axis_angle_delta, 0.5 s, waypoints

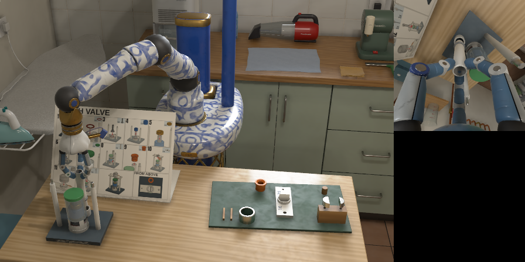R 573 -247 177, 1 -1 -100, 100 8 1, 17, tips 0 -16 145, 15 9 145, -14 8 146. Base. Camera 1836 309 1102, -85 -13 -51, -14 99 -1

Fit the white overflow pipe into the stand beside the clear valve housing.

position: 0.0 0.1 -1.9; gripper: 0.2; thumb: 0.0 2.1 -1.2; index: -2.7 -1.5 -1.9; middle: 2.7 -1.7 -2.0
base: 0.0 0.0 0.0
